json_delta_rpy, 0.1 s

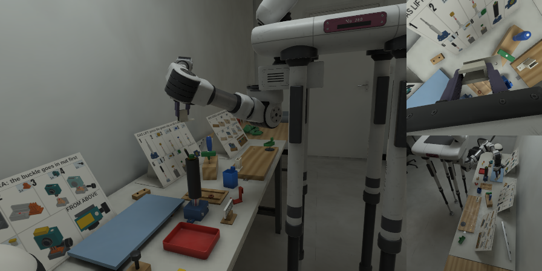R 639 -71 353, 21 -11 -97, -48 -88 0, 44. Base. Camera 49 978 517, 41 -88 -23, -91 -41 -7

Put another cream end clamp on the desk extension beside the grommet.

{"arm": {"position": {"x": -14.6, "y": -23.9, "z": 0.3}, "rotation": {"roll": -0.1, "pitch": 0.2, "yaw": 1.1}, "grip": 0.31}}
